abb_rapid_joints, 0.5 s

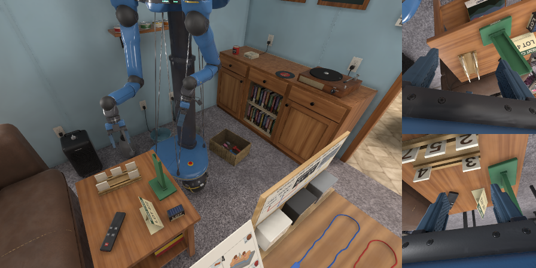R joints -16 5 97 14 -82 -37, 509 -37 239, 25 33 -91, -80 60 0, 68. L joints -1 -46 144 6 -73 -57, 258 188 296, 41 -11 -90, 79 54 29, 94. Torso joints 663. Base. Camera 1008 686 959, -69 -33 -65, -44 90 0
T_ROB_R: MoveAbsJ [-15.8,5.2,96.8,14.4,-82.3,-36.7], vmax, fine, tool0;
T_ROB_R: g_MoveTo 68.0;
T_ROB_L: MoveAbsJ [-1.3,-45.8,143.6,6.3,-73.2,-57.5], vmax, fine, tool0;
T_ROB_L: g_MoveTo 94.0;
Set_torso [662.6];
Set_base [0.0,0.0,0.0];

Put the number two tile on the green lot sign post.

T_ROB_R: MoveAbsJ [-16.4,5.3,96.4,15.1,-81.7,-37.3], vmax, fine, tool0;
